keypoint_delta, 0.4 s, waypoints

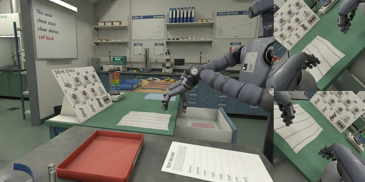R 235 265 1123, 1 100 0, -100 1 5, 80, tips 15 -1 124, 21 94 125, 4 94 125, -13 95 122, -27 92 108. L 203 264 945, 0 100 0, 90 0 -44, 80, tips 15 1 124, 21 -94 125, 4 -95 126, -12 -95 122, -27 -95 107. Base. Camera 1150, 0 18 98, 100 -1 0

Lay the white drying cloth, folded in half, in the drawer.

R366516448492502500501500498t500500500i500500500m500500500r500500500l499503498 L354517444495500503503499498t500500500i500500500m500500500r500500500l500500500 B500500500
